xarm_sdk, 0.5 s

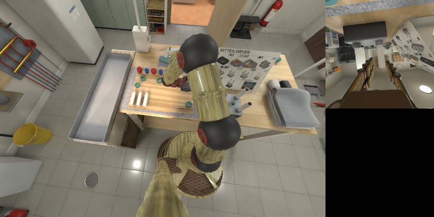R 472 -82 152, -6 -98 -17, 99 -7 7, 38. Base. Camera 36 198 796, 38 2 -92, 6 -100 0
arm.set_servo_cartesian([471.6, -81.9, 152.4, 157.4, 79.2, 63.6])
arm.set_gripper_position(247)
base.move(0.0, 0.0, 0.0)

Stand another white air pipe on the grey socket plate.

arm.set_servo_cartesian([459.7, -2.7, 147.9, 141.4, 57.8, 44.9])
